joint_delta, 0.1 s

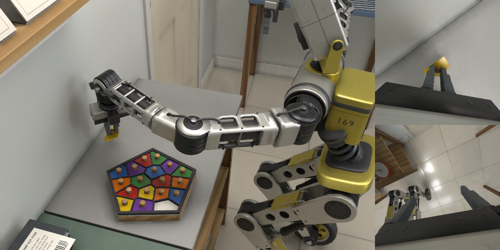R joints 155 87 -127 108 -78 115 -158, 320 -440 152, 0 0 -100, 0 -100 0, 110. L joints 96 43 -86 57 94 -88 -24, 594 338 74, 16 -12 -98, -61 -79 0, 15. Torso joints 238. Base. Camera -47 1096 901, 34 -69 -64, -90 -44 0

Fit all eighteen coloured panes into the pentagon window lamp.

R500500500500500500500500 L536584474623500496661486 B500500500
